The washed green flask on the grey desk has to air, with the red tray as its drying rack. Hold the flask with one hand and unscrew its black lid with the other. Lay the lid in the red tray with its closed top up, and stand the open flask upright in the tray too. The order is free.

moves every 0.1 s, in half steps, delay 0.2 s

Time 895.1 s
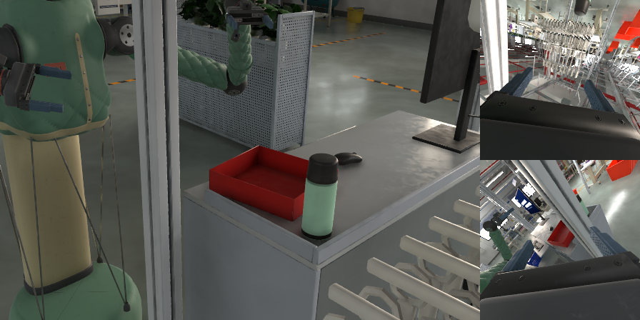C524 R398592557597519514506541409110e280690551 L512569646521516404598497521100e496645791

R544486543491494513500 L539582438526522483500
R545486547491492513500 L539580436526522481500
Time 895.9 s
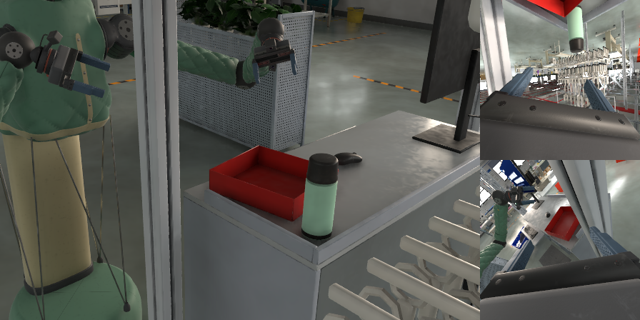C524 R419590575590538520509530405110e306673532 L530601619503548413593467485100e508636775

R550510541491492505500 L526544440525516474500
R550514541491492505500 L528540439525518472500
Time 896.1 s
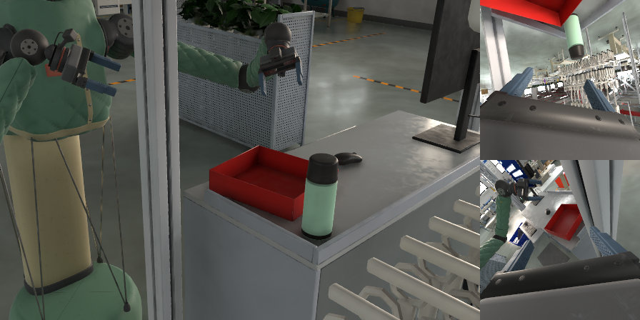C524 R425591579589541521511527404110e313671531 L533607613502556417589461476100e512638766

R550516539492492503500 L528538441525518474500
R550520537492492501500 L526536440525518474500
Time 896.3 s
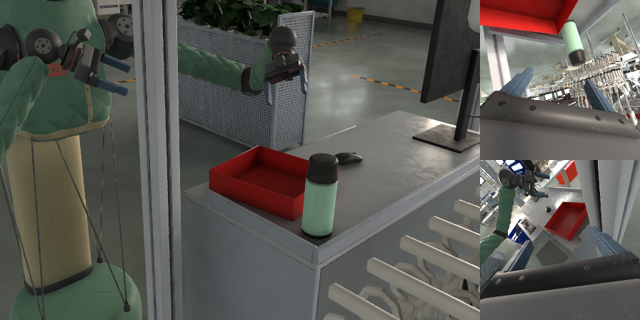C524 R431593584587543522513524404110e320669531 L537612606503563422583455466100e514638757

R548522537494492499500 L524528442525516474500
R548524537494492499500 L522522440525516474500
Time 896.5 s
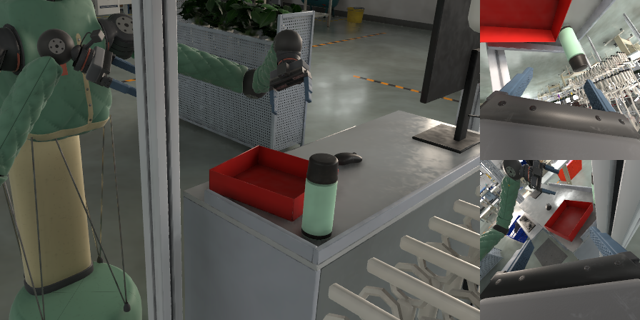C524 R437596588586545524515521403110e325669532 L540617600503569428576451456100e517637748

R549526535494492499500 L520518440527516477500
R549530533494494497500e537524530 L520516440527518477500
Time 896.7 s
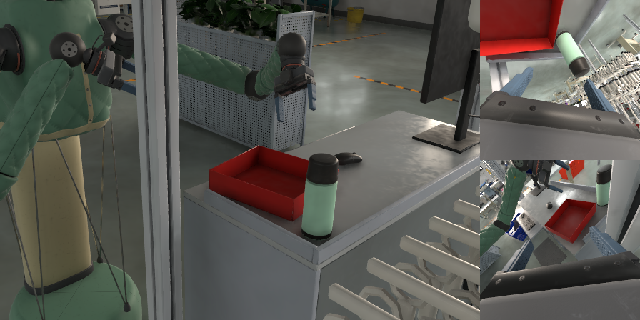C524 R443598591586545525518519404110e330670534 L543620593506575434568449447100e519635739

R549532531496494498500 L520512442526518479500
R549534531496494498500 L518506440528518481500
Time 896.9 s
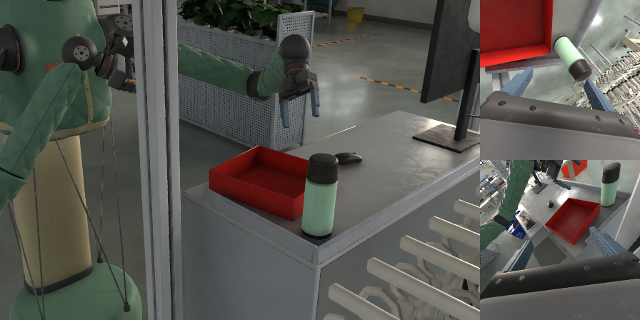C524 R448602595585545526521517404110e334672536 L545622587508581442560449438100e521633730

R549534531494492495500 L514500439530518481500
R547536529495492493500 L512496437530518483500
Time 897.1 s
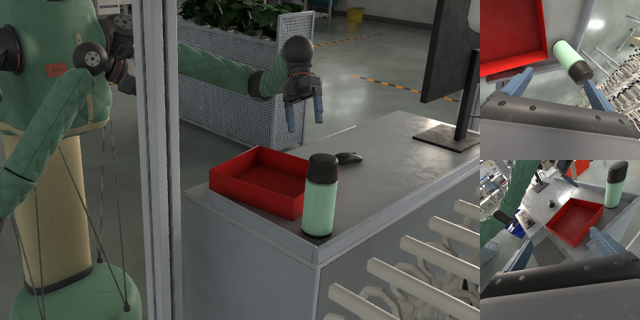C524 R454606598585545527523516404110e337675539 L548623581510586449552452429100e522630720

R547536529497494494500 L512492437530518485500
R546538527497494494500 L510486437531520489500
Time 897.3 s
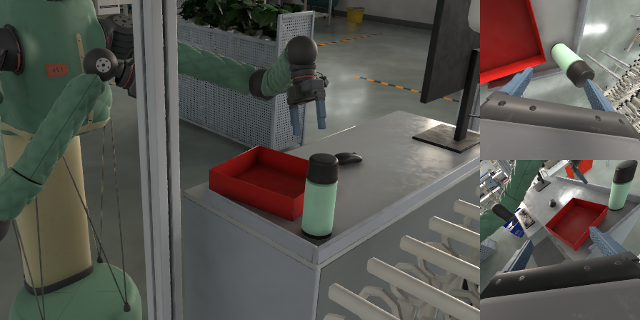C524 R459610601585544529526513404110e339677542 L549624574512590458544457421100e523625710

R546538527497494494500 L506480436531520493500
R544540525499494494500 L505472434530520497500e479446369
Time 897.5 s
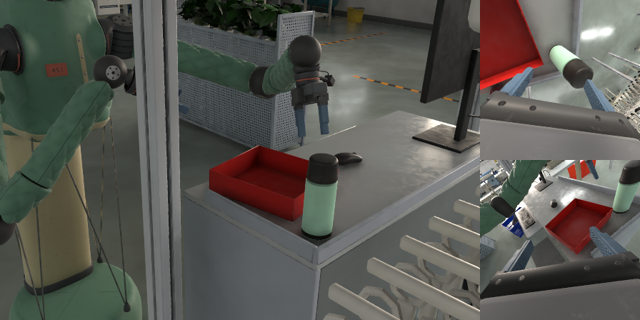C524 R465614604585543530528511405110e341680545 L551623567513594468537465414100e522620699

R542538524499496494500 L501468432530520499500
R530528517498496496500 L498470443526516503500
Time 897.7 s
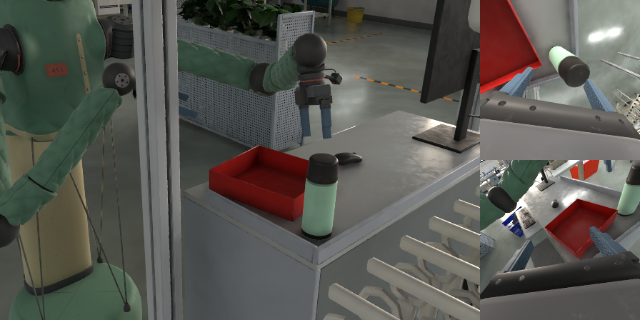C524 R470619607585541532531510405110e342682548 L552621560512597478529475408100e521613687

R521518514498498496500 L496476459518512504500
R509508509498498498500 L498484478510508503500
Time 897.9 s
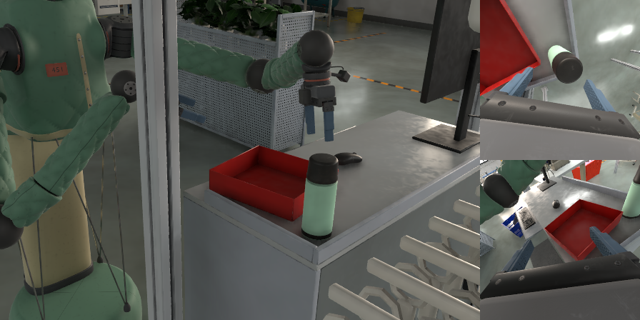C524 R474622608585540533532509406110e343684551 L552618553510599487524485404100e518607676

R501502506
hold
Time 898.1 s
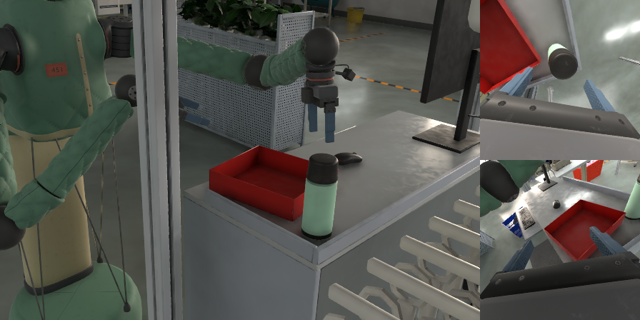C524 R476624609586539533533508406110e344685552 L552616551508599491521490403100e516604671

hold
hold
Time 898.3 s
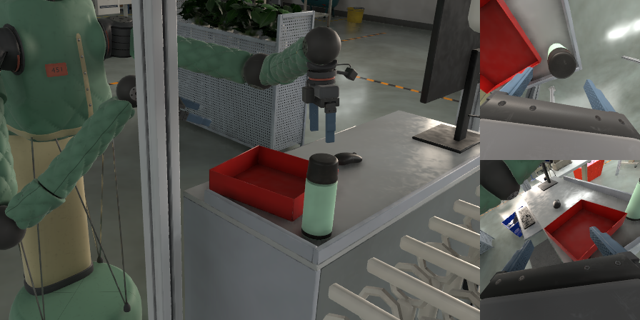C524 R476624609586540533533508406110e344685551 L552616551508599491520490403100e516604670

L496496500
hold
R494494501 L494494499
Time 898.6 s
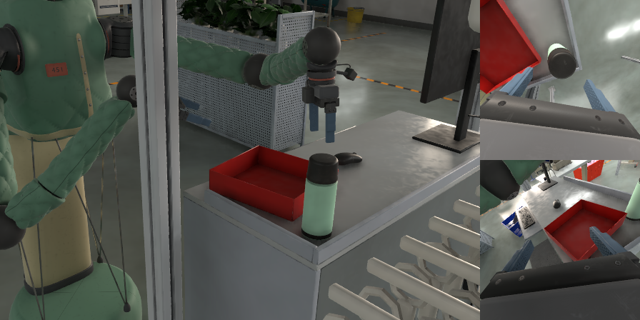C524 R476624609586540533533508406110e343685551 L552616550508599491520490403100e516604670

L492492499
hold
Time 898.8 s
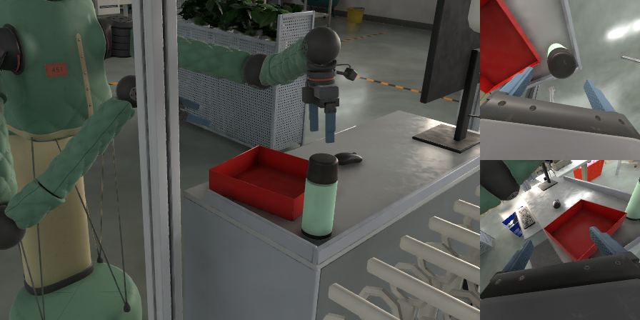C524 R476624609586540533533508406110e343685551 L552616550508599491520490403100e516604670

hold
hold
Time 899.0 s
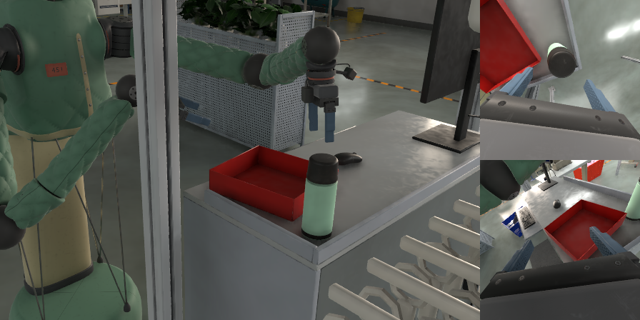C524 R475624609586540533533508406110e343685551 L552616550508599491520490403100e516604670

L500510498504504502500e492490479
L503526494509510507500e488480475
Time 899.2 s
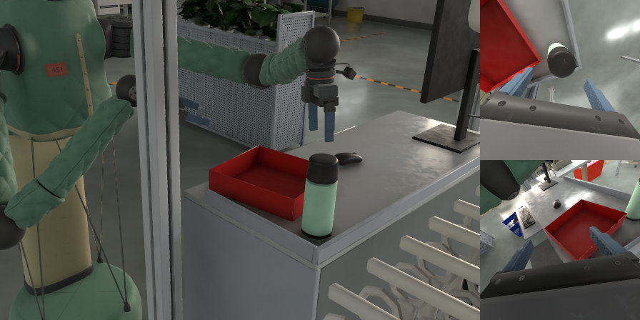C524 R475624609586540533533508406110e343685551 L552616550508599491520490403100e516604670

L505548490511516509500e484490460
L507564489513516509500
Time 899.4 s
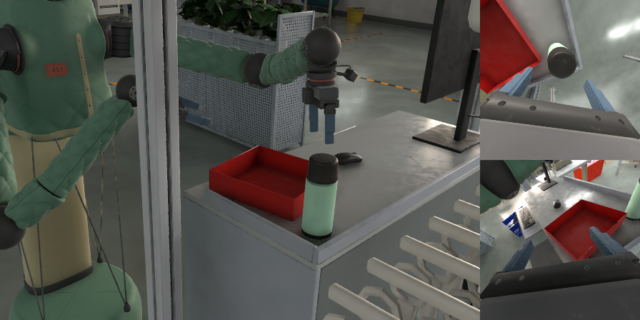C524 R475624609586540533533508406110e343685551 L552619550506600494517493402100e516602669

L505580494509512507500
L498576498
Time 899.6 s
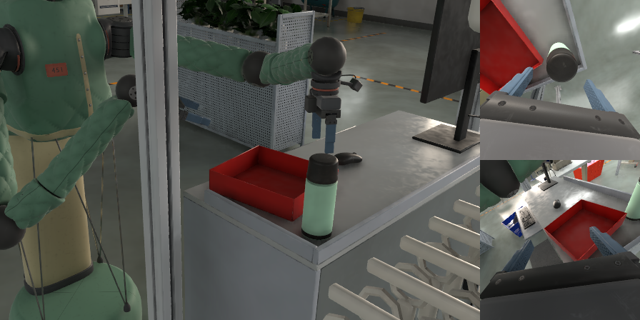C524 R475624609586540533533508406110e343685551 L554626548502600499511498401100e515602666

L498558502
L496530502
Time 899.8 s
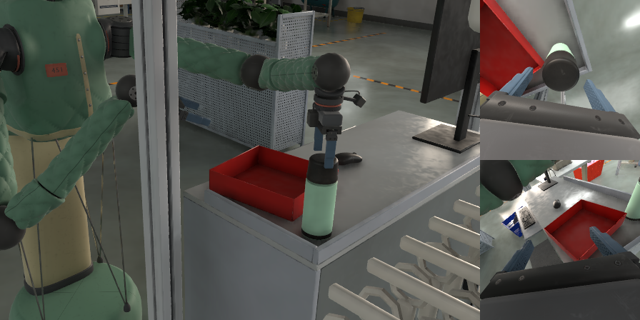C524 R475624609586540534533508406110e344685551 L554635548500600500509500400100e514606666

L496510502
L494502499
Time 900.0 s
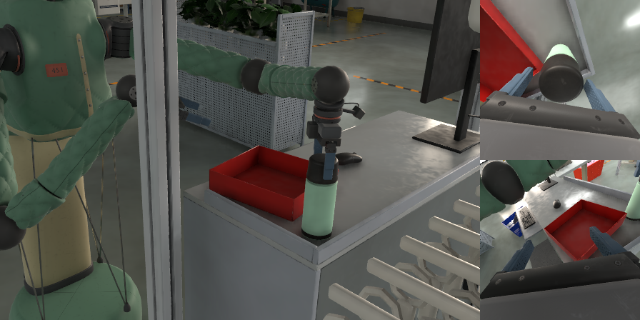C524 R475624609586540533533508406110e344685551 L554639548500600500509500400100e514608667

hold
L496498500500500500460
